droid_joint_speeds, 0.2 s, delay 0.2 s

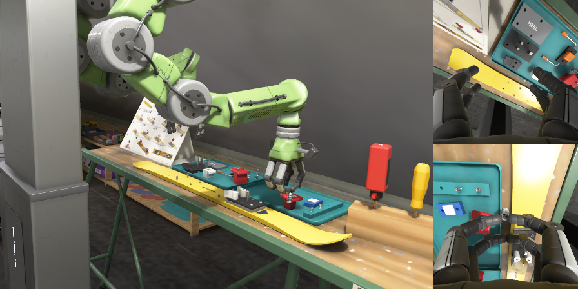R joints 9 -35 75 58 139 120 -53, 425 -251 926, 1 0 -100, -100 -6 -1, 8, tips 18 -13 131, 18 11 131, -18 7 130, -18 -7 130. L joints 8 -24 80 53 126 140 -122, 469 251 1010, 0 0 -100, 49 -87 0, 94, tips 18 55 147, 18 -55 147, -18 -55 147, -18 55 147. Torso joints 830. Base. Camera -359 -856 1249, 65 73 -20, 75 -66 4

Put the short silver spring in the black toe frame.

[-0.48, -0.38, 0.15, 0.18, 0.03, -0.08, 0.01, 1.00, 0.000, 0.000, 0.000, 0.000, 0.000, 0.000, 0.000, 0.000, 0.000, 0.000, 0.000, 0.000, 0.00, 0.06, -0.16, 0.09, 0.01, -0.01, 0.01, 0.25, 0.000, 0.000, 0.000, 0.000, 0.000, 0.000, 0.000, 0.000, 0.000, 0.000, 0.000, 0.000, 0.022, 0.000, 0.000, 0.00]
